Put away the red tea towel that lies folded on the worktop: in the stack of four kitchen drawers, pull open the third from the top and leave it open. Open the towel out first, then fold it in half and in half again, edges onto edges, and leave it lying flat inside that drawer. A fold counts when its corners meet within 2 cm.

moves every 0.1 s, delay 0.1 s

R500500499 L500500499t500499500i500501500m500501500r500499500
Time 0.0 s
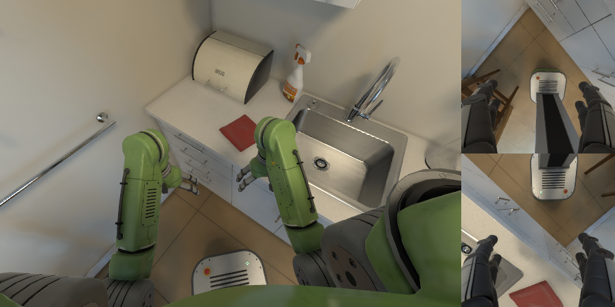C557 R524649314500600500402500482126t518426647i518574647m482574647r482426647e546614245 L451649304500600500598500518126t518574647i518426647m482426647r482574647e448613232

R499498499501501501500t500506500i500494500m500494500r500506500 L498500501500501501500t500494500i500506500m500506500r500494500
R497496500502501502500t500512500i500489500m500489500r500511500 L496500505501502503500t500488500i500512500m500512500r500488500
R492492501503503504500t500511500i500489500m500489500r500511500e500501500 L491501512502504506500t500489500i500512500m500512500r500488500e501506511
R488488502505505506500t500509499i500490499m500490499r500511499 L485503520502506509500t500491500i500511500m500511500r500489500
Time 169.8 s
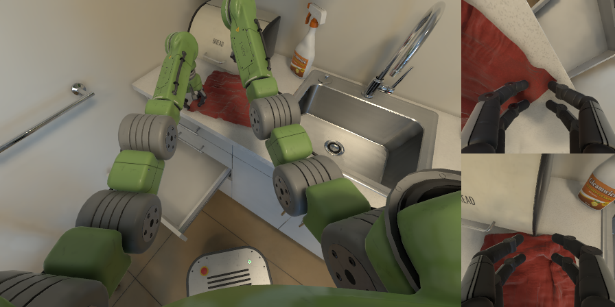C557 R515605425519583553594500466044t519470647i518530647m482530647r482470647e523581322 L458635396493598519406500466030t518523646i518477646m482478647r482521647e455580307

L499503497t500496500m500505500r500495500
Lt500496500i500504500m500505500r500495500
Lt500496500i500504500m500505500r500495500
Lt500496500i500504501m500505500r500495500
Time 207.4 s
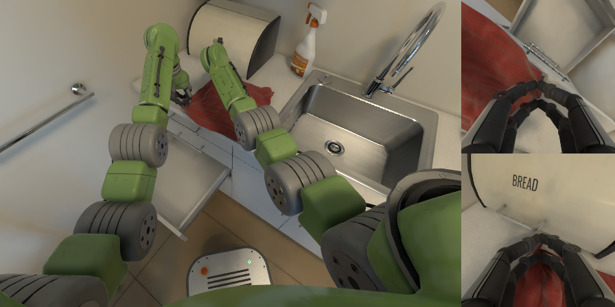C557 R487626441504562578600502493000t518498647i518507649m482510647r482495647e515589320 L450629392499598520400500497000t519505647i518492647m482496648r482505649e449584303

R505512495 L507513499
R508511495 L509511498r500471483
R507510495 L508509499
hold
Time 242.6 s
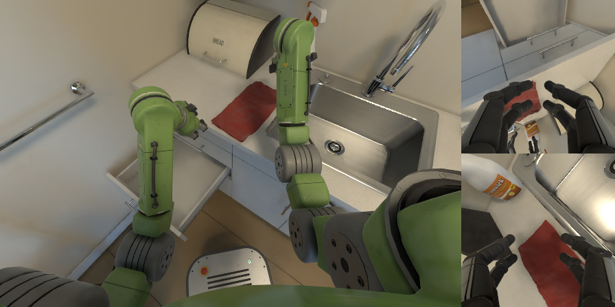C557 R546610400516583553522549416074t519455647i518545647m482545647r482455647e540604306 L468612348510577563437456564018t518517647i518483646m482483646r482517646e451618254

R482495493491515508500 L445494490502498498500
R482495493491515508500 L446493487502498498500
R483494493492516507500 L447493484501499498500
R483494494492516507500e493479512 L448493481501499498500
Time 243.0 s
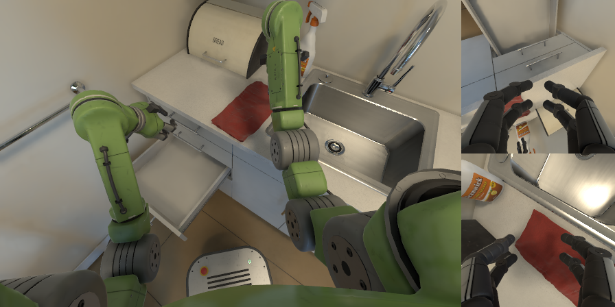C557 R539608397517591539498540408074t519455647i518545647m482545647r482455647e536595310 L446610346511575565434456561018t518517647i518483646m482483646r482517646e444618251

R483495494491515508500e494478512 L449494479501498498500e492497494
R484495494491515508500e498487508 L450494478501498498500e486497494
R484495493492515508500 L450494478501498498500
R483495494492515507500 L450494477501498498500
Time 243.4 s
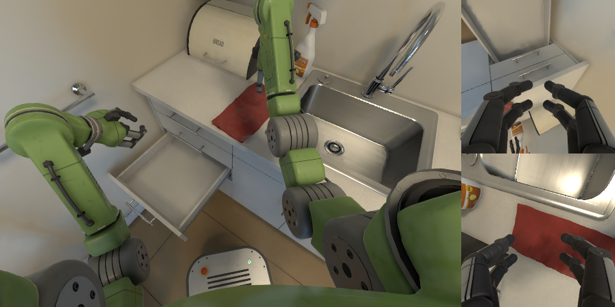C557 R531608394513597522471525408074t519455647i518545647m482545647r482455647e534588315 L422608337512573567431458559018t518517647i518483646m482483646r482517646e439618248

R483495493491515507500 L449493477501498498500
R484495492491515508500 L449493476501499498500
R486495493492513508500 L450493477502499498500
R488496495494511506500 L452494478502498498500
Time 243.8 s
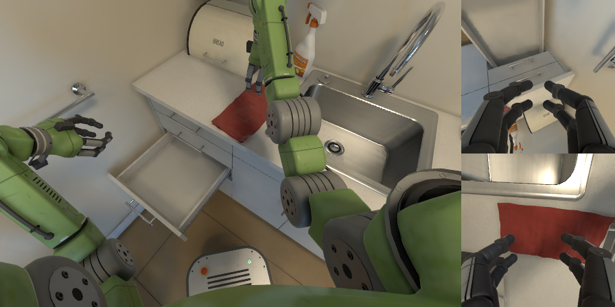C557 R523606391506599508450510414074t519455647i518545647m482545647r482455647e532577317 L401606328514572568429459557018t518517647i518483646m482483646r482517646e432614246

R492498496496508504500 L456494480
R495499497497505503500 L462495482501499499500
L474496487
R500499498 L485497492500499500500
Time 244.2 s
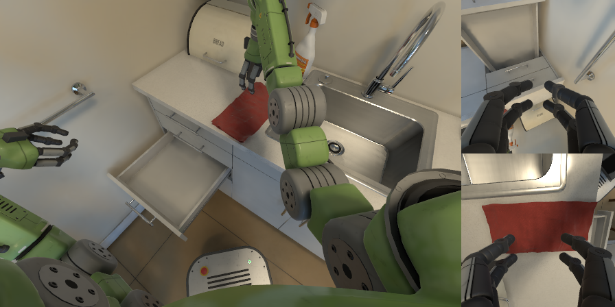C557 R520605390501600501440501420074t519455647i518545647m482545647r482455647e532571318 L384604321514570570427460555018t518517647i518483646m482483646r482517646e424609245

Re500495499 L494498496500499500500e496499501
L499498498
hold
hold
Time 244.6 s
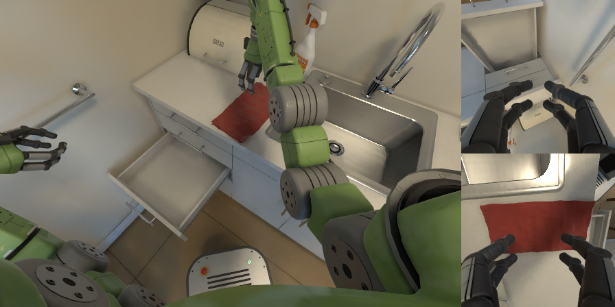C557 R519606389500600500439500421074t519455647i518545647m482545647r482455647e532570318 L378603318514570570426460554018t518517647i518483646m482483646r482517646e421609245

hold
hold
R502499499
R503499499 L502500500
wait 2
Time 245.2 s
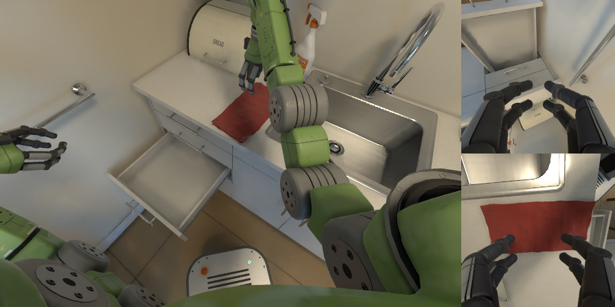C557 R520606389500600500439500421074t519455647i518545647m482545647r482455647e533570318 L378603318514570570426460554018t518517647i518483646m482483646r482517646e421609245

hold
R501505498
R501512498
R502523497e501519499
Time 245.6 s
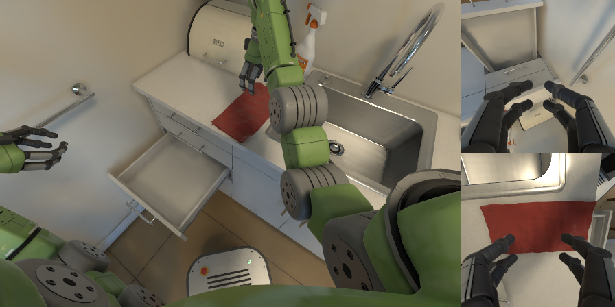C557 R520607389500600500439500421074t519455647i518545647m482545647r482455647e533570318 L379604318514570570426460554018t518517647i518483646m482483646r482517646e421609245

R503531497e501522496
R504537497
R504536498500499500500e502524495 L501498499
R503536497
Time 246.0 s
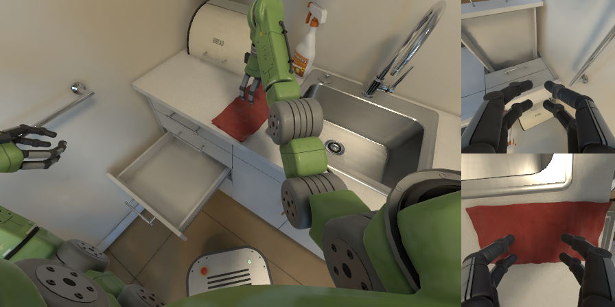C557 R521619389500600500439500421074t519455647i518545647m482545647r482455647e533578316 L379602318514570570426460554018t518517647i518483646m482483646r482517646e421608245

R502534497
R502528498
R502520499
R502514498
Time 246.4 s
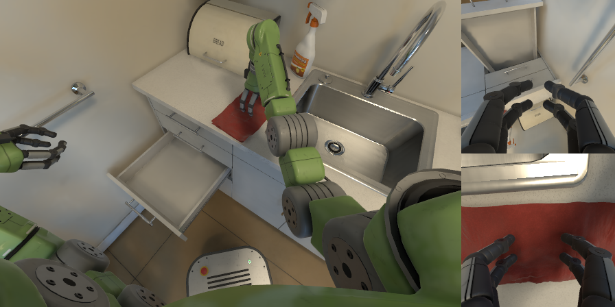C557 R521632388500600500440500420074t519455647i518545647m482545647r482455647e534588315 L379602318514570570426460554018t518517647i518483646m482483646r482517646e421608245

R501510498
R501505499
hold
Ri500501500m500501500
